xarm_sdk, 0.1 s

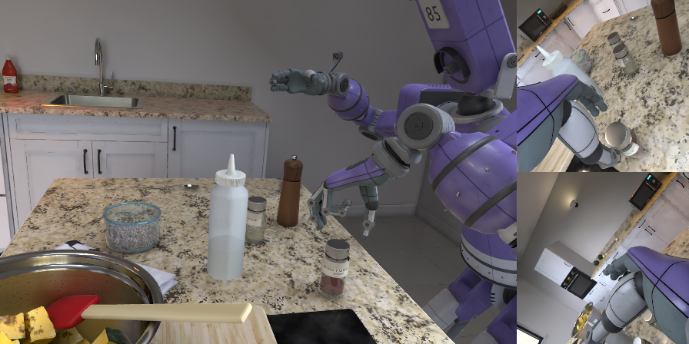R 449 -194 1266, 24 97 0, 97 -24 1, 96, tips 15 -12 123, 21 106 124, 4 106 125, -13 107 122. L 436 203 1052, 0 0 -100, -83 56 0, 61, tips 15 -9 124, 24 -85 125, 6 -85 125, -10 -40 67. Camera 697 848 1353, -15 -94 -30, -99 13 8
right.set_servo_cartesian([449.2, -193.8, 1265.8, 58.4, -89.6, -162.2])
right.set_gripper_position(850)
right.move_thumb(14.9, -12.0, 123.1)
right.move_index(21.1, 105.6, 124.2)
right.move_middle(3.9, 106.3, 125.3)
right.move_ring(-12.6, 106.7, 121.6)
left.set_servo_cartesian([435.5, 203.5, 1052.4, -180.0, 0.3, -123.8])
left.set_gripper_position(542)
left.move_thumb(15.0, -8.9, 124.4)
left.move_index(23.7, -84.8, 125.3)
left.move_middle(6.1, -85.2, 125.3)
left.move_ring(-9.8, -40.4, 66.6)

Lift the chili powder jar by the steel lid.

right.set_servo_cartesian([449.1, -193.6, 1265.9, 59.3, -89.6, -163.1])
left.set_servo_cartesian([433.6, 202.0, 1029.1, -179.6, 0.4, -123.5])
left.set_gripper_position(394)
left.move_thumb(15.5, -16.7, 123.9)
left.move_index(23.7, -79.9, 125.3)
left.move_middle(6.1, -80.2, 124.8)
left.move_ring(-9.8, -40.4, 65.6)
